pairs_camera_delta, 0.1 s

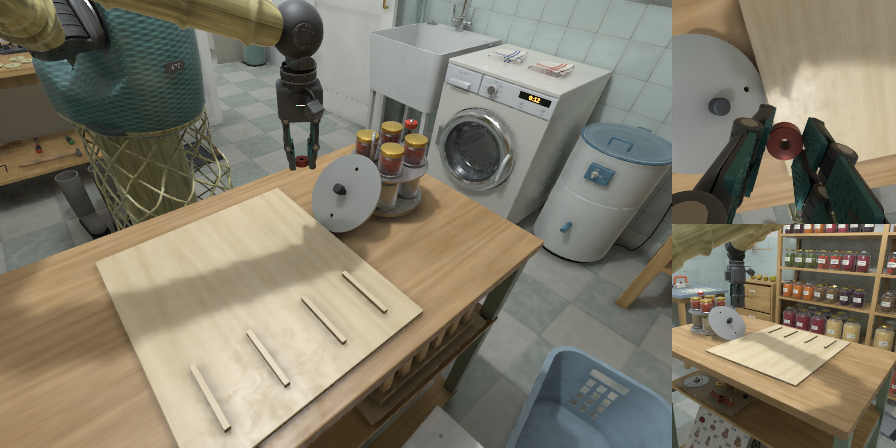R -70 -138 734, -3 76 65, -99 8 -14, 27. Base. Camera 565, 3 -76 -65

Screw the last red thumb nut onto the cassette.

position x=+37 y=-21 z=+6 rotation rx=+0.3 ry=-6.8 rz=-5.9 grip=-6 | base forward=+0 left=+0 turn_left=+0.0
